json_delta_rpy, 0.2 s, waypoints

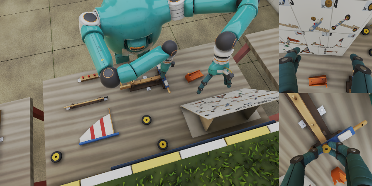R 343 97 876, 0 0 -100, -88 48 0, 13, tips 0 -15 144, 12 15 145, -12 15 146. L 543 270 1006, 42 0 -91, 0 -100 0, 126, tips 0 75 145, 12 -74 147, -12 -74 147. Base. Camera 769 -159 1715, -38 10 -92, 26 96 0

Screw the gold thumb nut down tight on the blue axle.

{"right": {"position": {"x": 0.3, "y": 0.6, "z": 0.3}, "rotation": {"roll": 0.1, "pitch": -0.2, "yaw": -28.5}, "grip": 0.00, "thumb": {"thumb_x": 0.0, "thumb_y": 23.8, "thumb_z": -13.0}, "index": {"index_x": 0.0, "index_y": -19.0, "index_z": -7.5}, "middle": {"middle_x": 0.0, "middle_y": -19.3, "middle_z": -8.4}}, "left": {"position": {"x": -1.0, "y": -0.2, "z": 0.2}}, "base": {"forward": 0.0, "left": -0.4, "turn_left": 0.0}}
